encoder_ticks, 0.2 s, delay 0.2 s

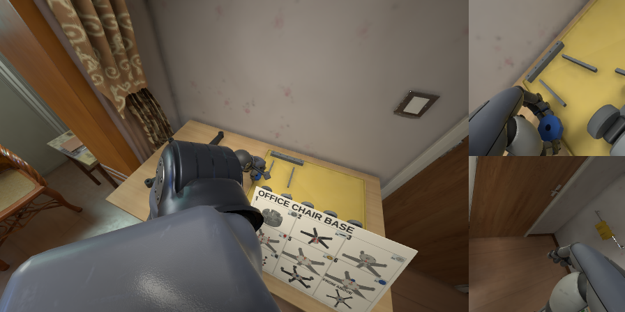R joints -3 124 18 121 101 -55 45, 462 -312 498, 0 0 -100, 100 0 0, 96, tips 15 -12 123, 21 106 124, 4 106 125, -13 107 122, -28 104 102. L joints -26 15 35 115 21 -62 9, 323 494 70, 0 0 -100, -86 -51 0, 34, tips 15 -22 124, 24 -71 125, 6 -71 125, -9 -40 60, -21 -40 54. Torso joints 825. Base. Head 72 48. Camera 75 75 735, 21 64 -74, 95 -32 0
2017,3457,2258,3430,3196,1419,2562,96,15,-12,123,21,106,124,4,106,125,-13,107,122,-28,104,102,1750,2220,2443,3354,2291,1340,2146,34,15,-22,124,24,-71,125,6,-71,125,-9,-40,60,-21,-40,54,825,0,0,2048,2863,2594

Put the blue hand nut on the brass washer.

2018,3456,2256,3431,3194,1419,2562,96,15,-12,123,21,106,124,4,106,125,-13,107,122,-28,104,102,1788,2187,2590,3354,2167,1232,2326,19,19,-57,111,21,-51,120,6,-52,118,-9,-41,57,-21,-40,51,826,0,0,2048,2863,2594
